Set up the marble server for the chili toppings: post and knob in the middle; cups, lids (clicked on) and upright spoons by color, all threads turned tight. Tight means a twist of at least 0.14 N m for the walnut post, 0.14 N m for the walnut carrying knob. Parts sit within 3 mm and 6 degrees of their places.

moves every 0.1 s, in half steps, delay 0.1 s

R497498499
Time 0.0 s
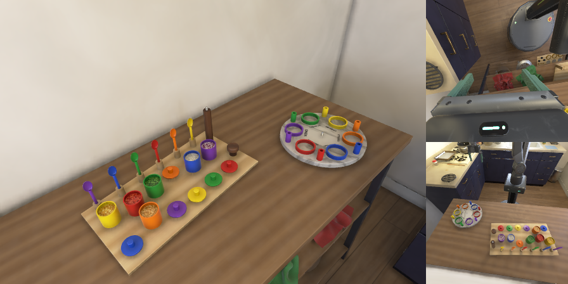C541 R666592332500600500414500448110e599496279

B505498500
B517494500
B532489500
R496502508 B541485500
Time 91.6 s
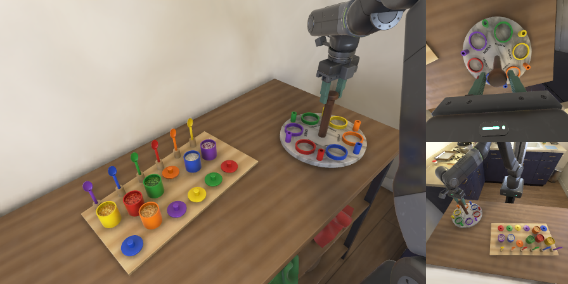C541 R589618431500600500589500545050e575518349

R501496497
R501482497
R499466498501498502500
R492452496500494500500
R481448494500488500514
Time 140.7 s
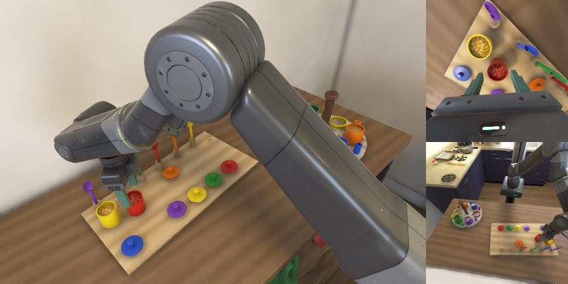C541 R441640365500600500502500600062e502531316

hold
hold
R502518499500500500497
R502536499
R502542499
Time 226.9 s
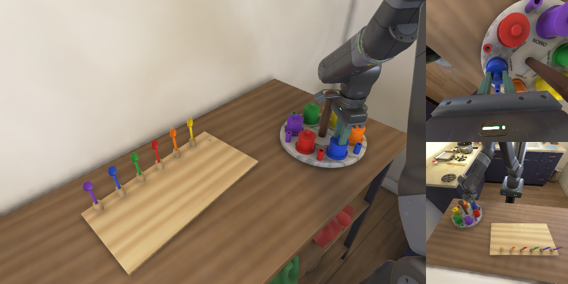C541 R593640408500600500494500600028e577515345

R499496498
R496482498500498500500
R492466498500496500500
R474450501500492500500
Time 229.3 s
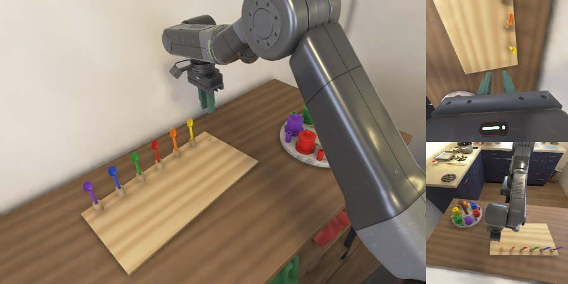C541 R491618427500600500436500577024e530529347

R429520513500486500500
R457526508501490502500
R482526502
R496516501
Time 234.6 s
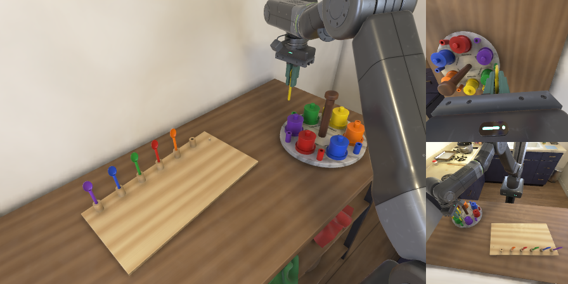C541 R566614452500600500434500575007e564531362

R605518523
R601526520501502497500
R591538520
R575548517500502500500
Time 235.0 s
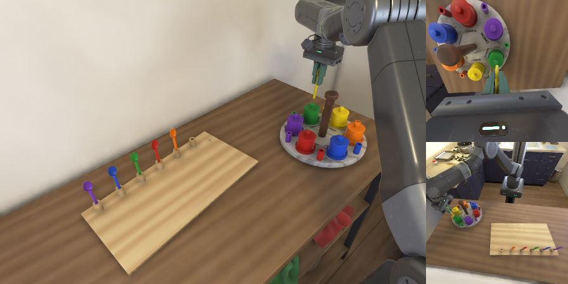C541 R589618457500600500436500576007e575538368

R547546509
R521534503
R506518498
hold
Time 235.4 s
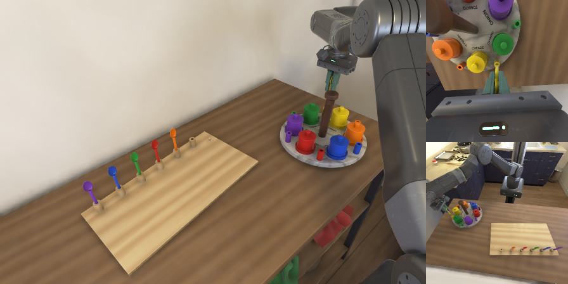C541 R601628460500600500436500577007e581545373

hold
R498496497
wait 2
R498498497
R495496496
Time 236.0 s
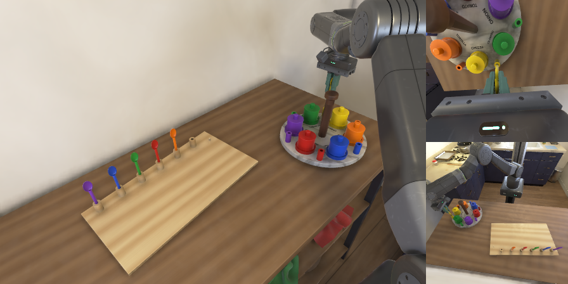C541 R601629460500600500436500577007e581545373

hold
hold
hold
R501500497
R501504497
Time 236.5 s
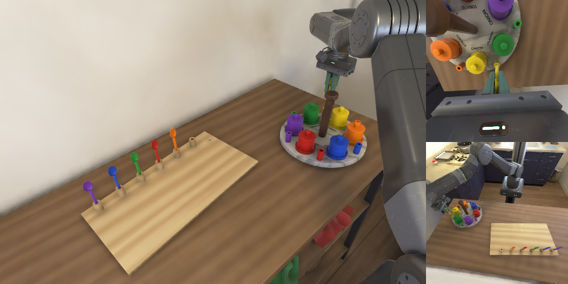C541 R600629460500600500436500577007e580545373

R501506497
R501508497
R501508497
R501508497
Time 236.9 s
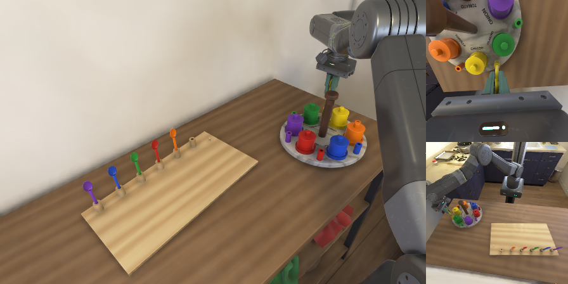C541 R600630460500600500436500577007e581546373

R501508497
R499508498
R499508498
R498510497
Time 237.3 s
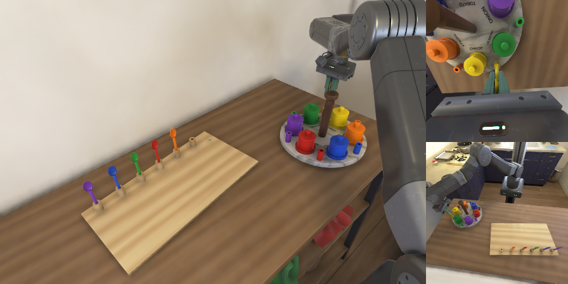C541 R601633460500600500436500577007e581547373

R499510496
R501510497
R501508497
R499508498
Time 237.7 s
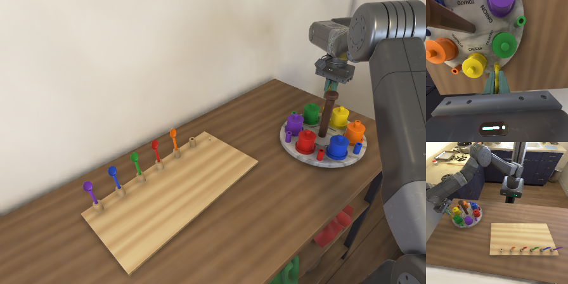C541 R601635460500600500436500577007e581548374

R498510497
R498510497
R501508497
R501506497
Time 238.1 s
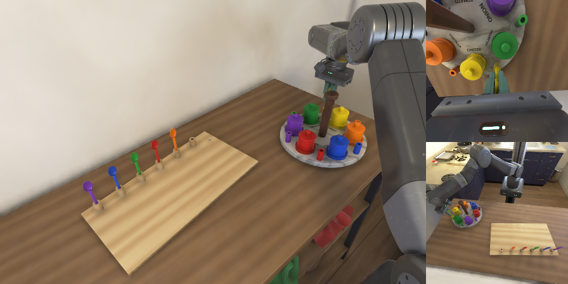C541 R600638460500600500436500577007e581549374

R501504497502502499517
hold
R499498498500500500500
hold
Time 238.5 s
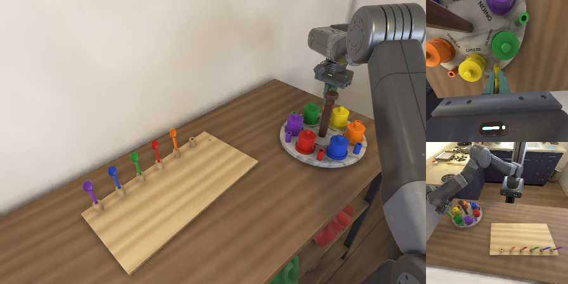C541 R601639460500600500437500578007e581549375

hold
hold
hold
hold
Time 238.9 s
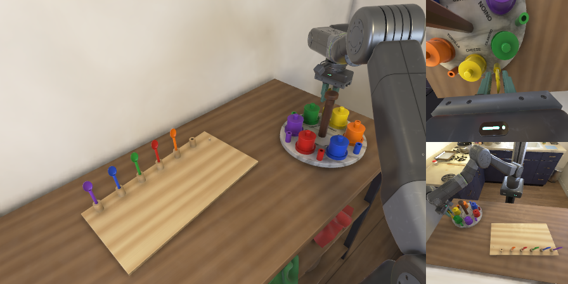C541 R601639460500600500437500577024e581549375

R498480497
R499462496
R501438497
R498426497
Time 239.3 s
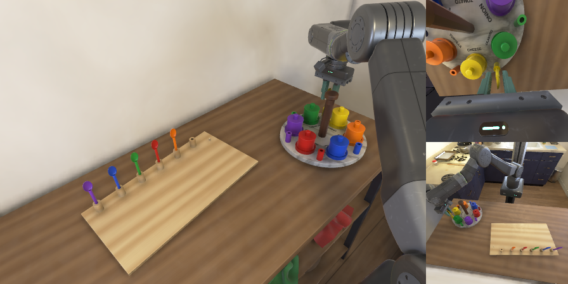C541 R601635460500600500437500577024e581547374

R485426493
R468438488500498500500
R443456481
R420474472500498500500
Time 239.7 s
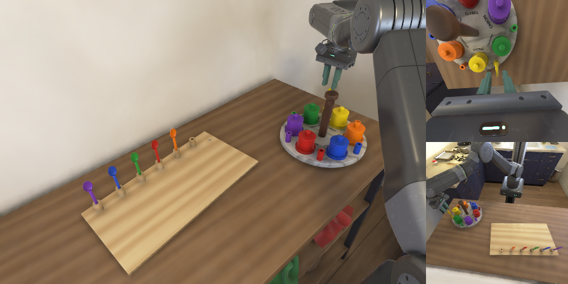C541 R597621459500600500436500577024e579541370

R407488467500498500500
R400496464500498500500
R399498465500498500500
R399498465500498500500
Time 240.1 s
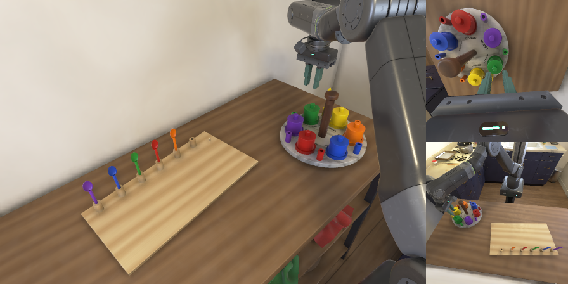C541 R578618453500600500435500576024e569533364

R399498465500498500500
R399498465500498500500
R399498465
R397498466501496502500
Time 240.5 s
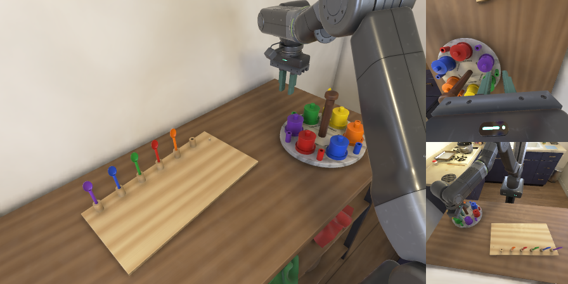C541 R556618446501600500434500575024e559528358

R397498466
R397498464498498501500
R399500465498498501500
R399500465
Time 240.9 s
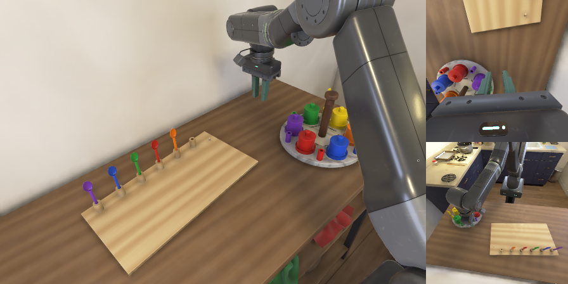C541 R533618439500600500433500574024e548526353

R399498465500498500500
R399498465
R400498467500498500500
R400498467501496502500
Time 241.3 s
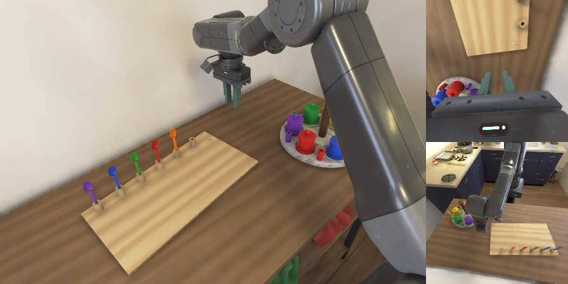C541 R511618432501600500432500573024e538527349

R400498467
R399500465500498500500
R399500465500498500500
R401500466
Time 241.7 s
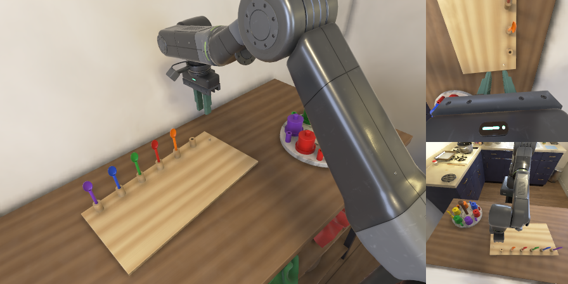C541 R488618425501600500430500572024e527530345

R411508469498498501500
R421518474
R450528483501498502500
R477528491
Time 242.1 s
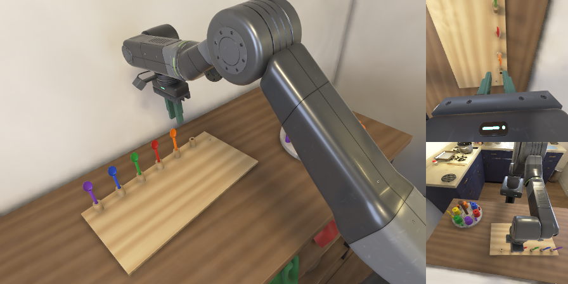C541 R468620418501600500429501571024e517537343

R495514496
hold
hold
hold
R502500499
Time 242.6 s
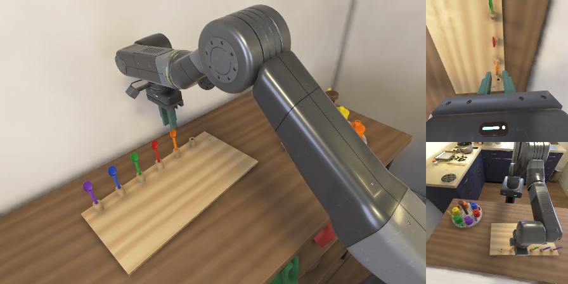C541 R465624417500600500429500570024e514539343

R504500499
R506502501
hold
hold
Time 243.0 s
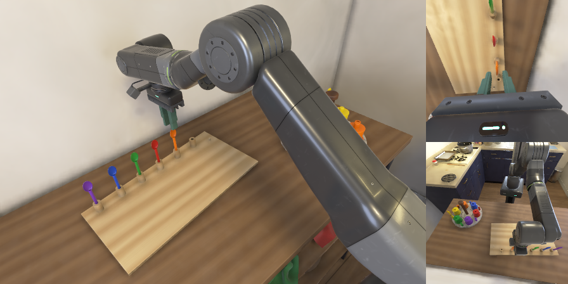C541 R465624417500600500429500570024e515539343

hold
R503510501
R503524501
R503542501
R502552499
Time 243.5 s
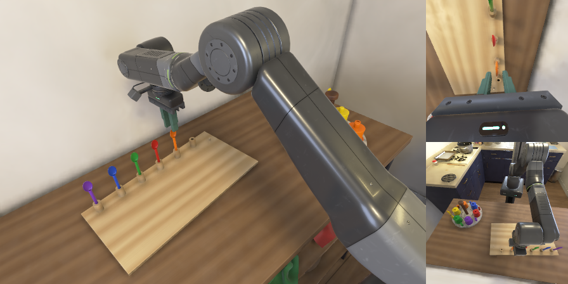C541 R465627418500600500429500570024e514540344

R502552499
R502546499
R502536499
R502524499
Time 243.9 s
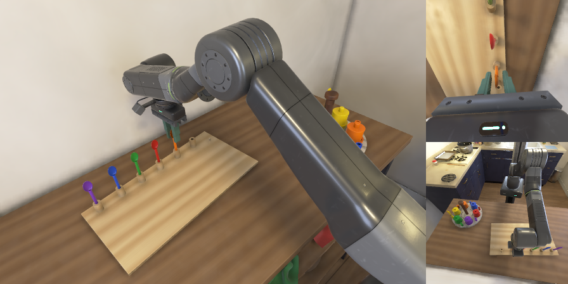C541 R465639418500600500429500570024e512544346

R502512499
hold
hold
R502496499500500500476
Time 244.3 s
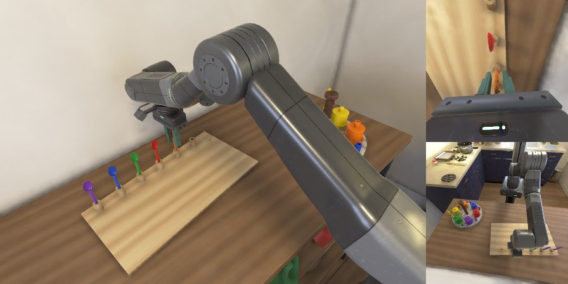C541 R465642418500600500429500570024e512546347

hold
hold
hold
hold
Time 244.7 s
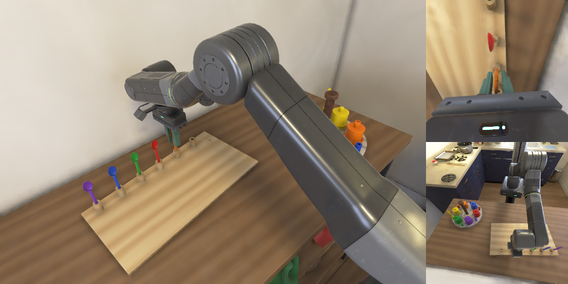C541 R465642418500600500429500570008e512546347

hold
R503496498
R503482498
R502464499
R503444501
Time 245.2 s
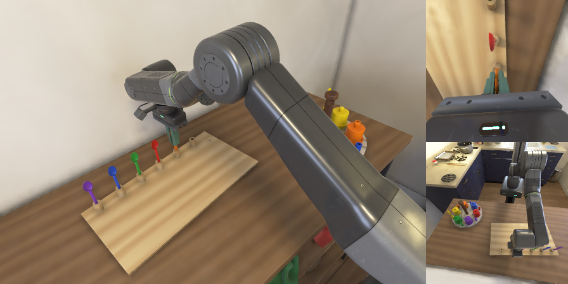C541 R465641418500600500429500570007e512545346

R507430503
R527426511
R549432522
R573442532500502500500
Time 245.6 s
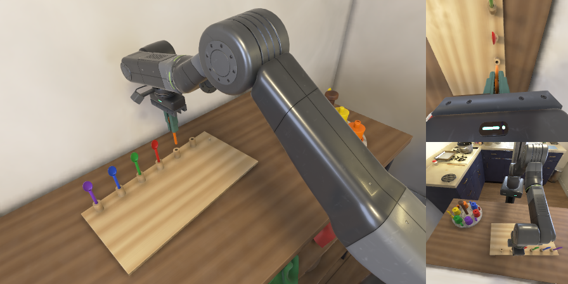C541 R467627419500600500429500570007e515539344

R589452541
R599460541500502500500
R599466539500502500500
R601474535499502498500
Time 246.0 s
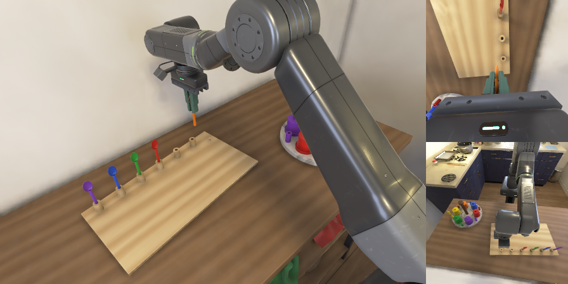C541 R485616427500600500430499571007e526533347

R603478534499502498500
R606482531500502500500
R607484529500502500500
R607486526500502500500
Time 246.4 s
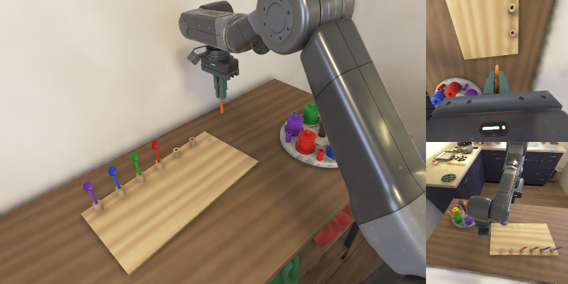C541 R508611435500600500431500572007e537529350

R608490523502502499500
R610492519502502499500
R609494515500502500500
R610496512500502500500
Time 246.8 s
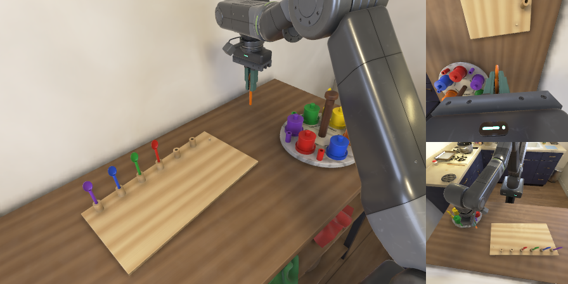C541 R532609441500600500432500573007e549526353

R611498509
R611498506499502498500
R610498502499504498500
R610498498
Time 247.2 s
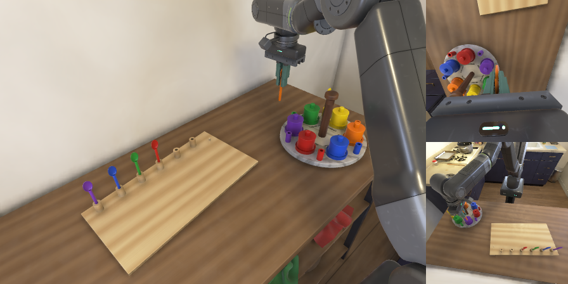C541 R556609443500600500433500574007e560524354

R610498495502502499500
R609504493
R609508489500502500500
R609514486
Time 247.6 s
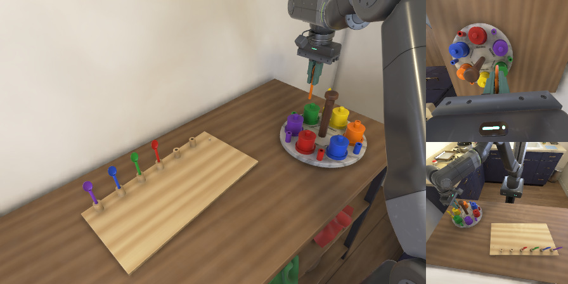C541 R581610443500600500434500575007e571523355

R607520483502502499500
R603530480
R597538479499502498500
R586550480
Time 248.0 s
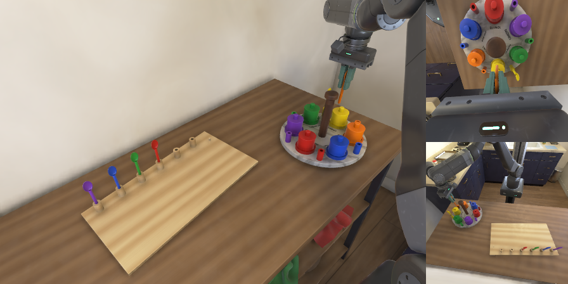C541 R604615440500600500435499576007e582523355

R568558483500502500500
R540550487
R517538493502502499500
R504518495
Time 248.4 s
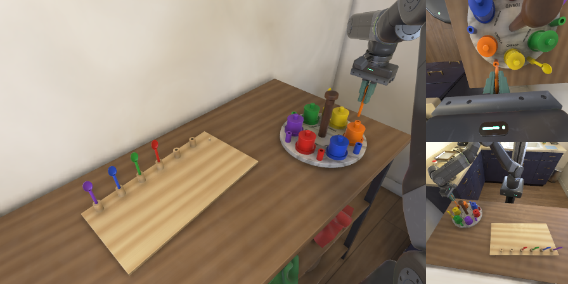C541 R619626437499600499436500577007e590528358

hold
R501498497
hold
R499498498
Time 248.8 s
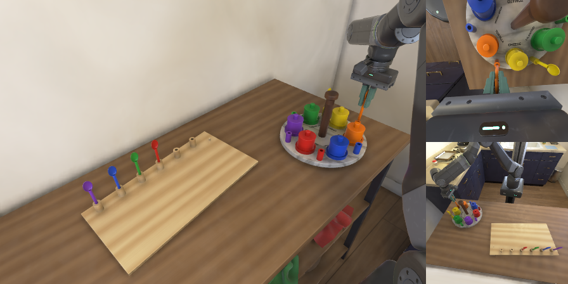C541 R620629436500600500437500577007e590528359

hold
R498496497
R495496496
hold
hold
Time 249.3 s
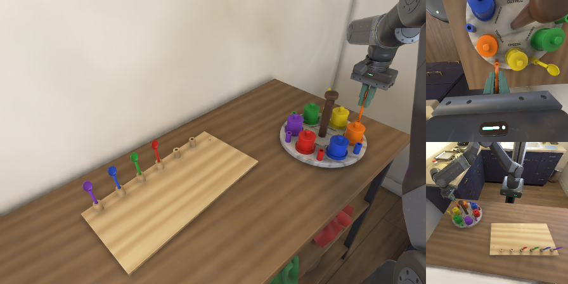C541 R620629436500600500437500577007e590528359

hold
R501498497
R501502497
R501506497
R501508497
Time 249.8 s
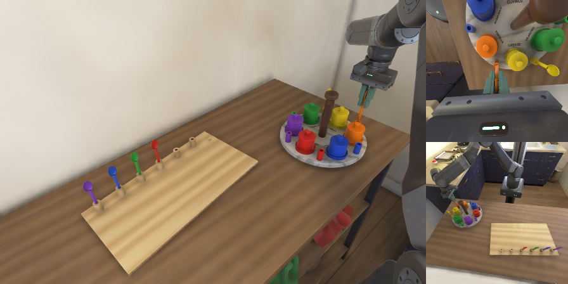C541 R620629436500600500437500577007e590528359

R501508497
R501510497
R501510497
R499508498
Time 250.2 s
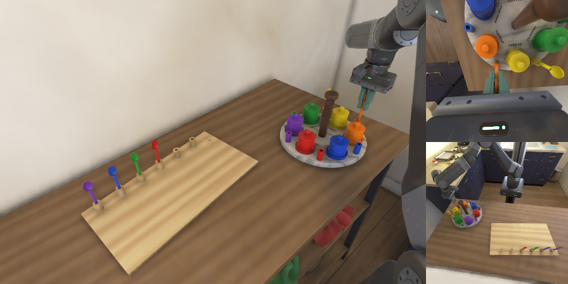C541 R620632436500600500437500577007e590529360

R498508497
R498508497
R501508497
R501510497
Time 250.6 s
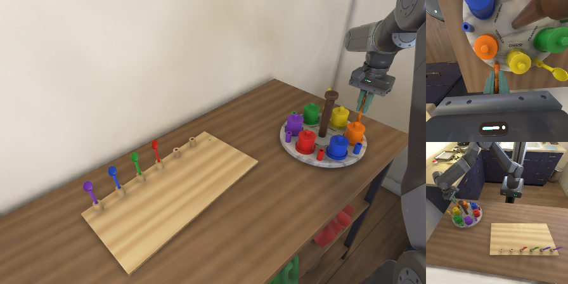C541 R620634436500600500437500577007e590530361

R501510497
R498510497
R498510497
R499510498
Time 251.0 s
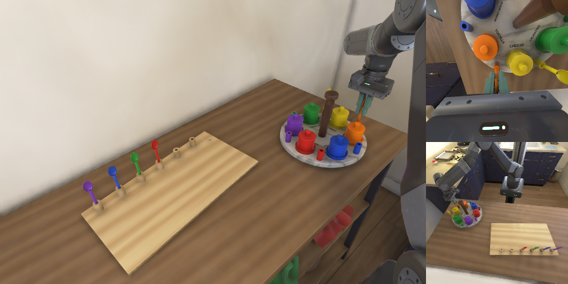C541 R620637436500600500437500577007e591531361

R501508497
R501506497
R501504497500500500517
hold
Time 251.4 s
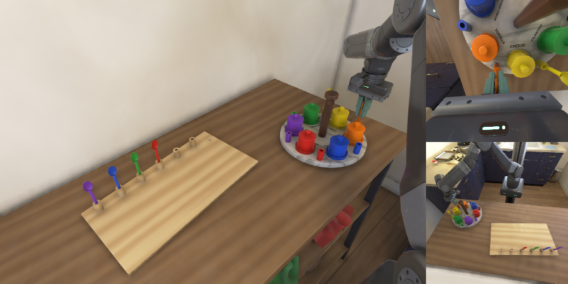C541 R620639436500600500437500577007e591532362

hold
hold
hold
hold
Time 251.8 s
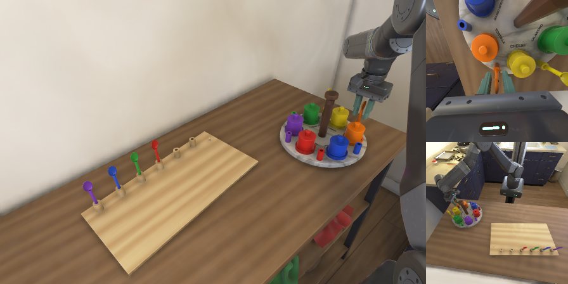C541 R620639436500600500437500577024e591532362

hold
hold
hold
hold
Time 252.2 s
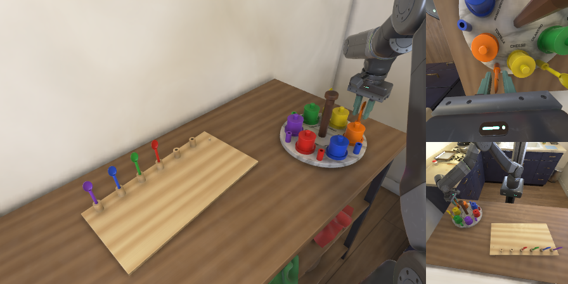C541 R620639436500600500437500577024e591532362

R498482497
R498462497
R498436497
R494418495
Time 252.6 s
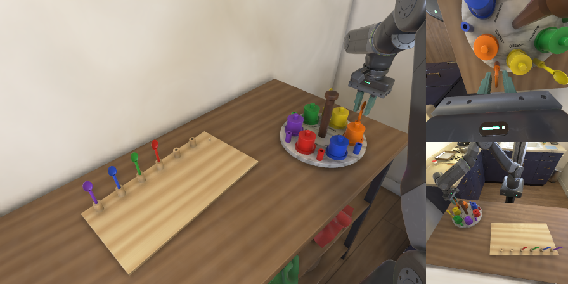C541 R620634436500600500437500577024e590530361

R473408489500498500500
R450412481
R428426472500498500500
R414446467500498500500
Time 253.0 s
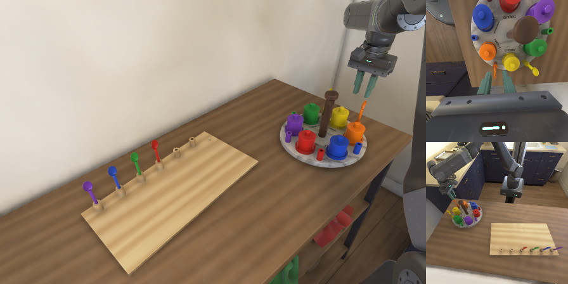C541 R612615434500600500436500577024e587522353

R406466465
R400482464500498500500
R396492465
R394498466500498500500
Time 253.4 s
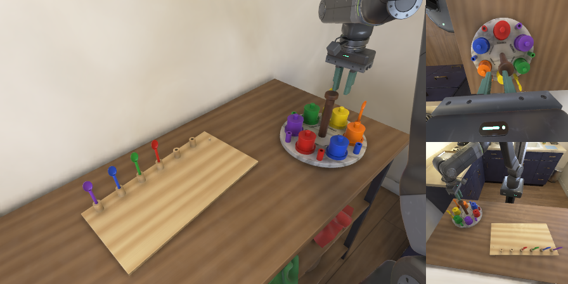C541 R591609426501600500435500576024e577513344

R395500467
R396498469498498501500
R396498469
R395498470501498502500
